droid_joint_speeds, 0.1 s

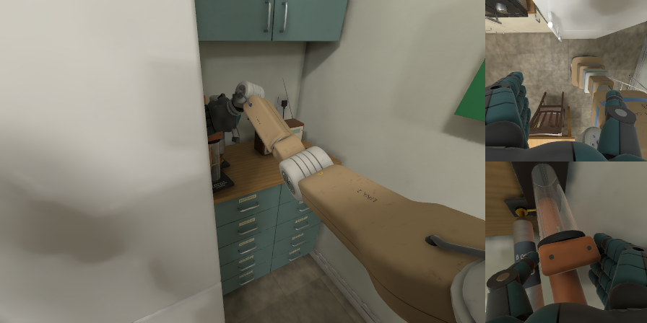R joints 67 27 47 -133 70 83, 867 -241 254, 67 38 -64, -26 93 27, 104, tips 0 -67 180, 43 63 184, 14 63 184, -14 63 184, -43 63 184. L joints 26 146 115 -30 93 -68, 281 339 458, 0 0 -100, 0 -100 0, 156, tips 0 97 180, 43 -93 183, 14 -93 183, -14 -93 183, -43 -93 183. Torso joints 565. Camera 104 -38 577, 77 -37 -52, -43 -90 0

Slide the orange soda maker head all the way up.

[0.20, -0.09, -0.56, 0.02, -0.28, -0.25, 0.37, 0.000, 0.053, 0.011, 0.000, -0.014, 0.000, 0.000, -0.014, 0.000, 0.000, -0.014, 0.000, 0.000, -0.014, 0.000, 0.00, 0.00, 0.00, 0.00, 0.00, 0.00, 0.00, 0.000, 0.000, 0.000, 0.000, 0.000, 0.000, 0.000, 0.000, 0.000, 0.000, 0.000, 0.000, 0.000, 0.000, 0.000, 0.000]
